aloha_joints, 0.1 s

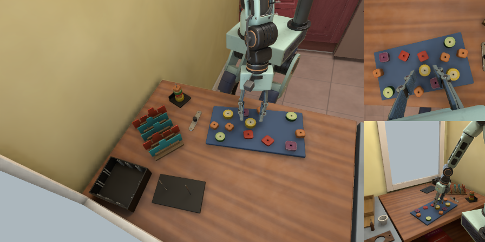R joints -5 19 28 138 -41 13 39, 369 201 66, 23 14 -96, 51 -86 0, 53. Torso joints 306. Base. Camera 794 404 689, -32 -51 -80, -67 72 -19
[-0.085, 0.327, 0.489, 2.400, -0.713, 0.233, 0.678, 0.39, 0.306, 0.000, 0.000, 0.000]

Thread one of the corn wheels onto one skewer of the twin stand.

[-0.088, 0.343, 0.481, 2.385, -0.718, 0.234, 0.676, 0.39, 0.306, 0.000, 0.000, 0.000]
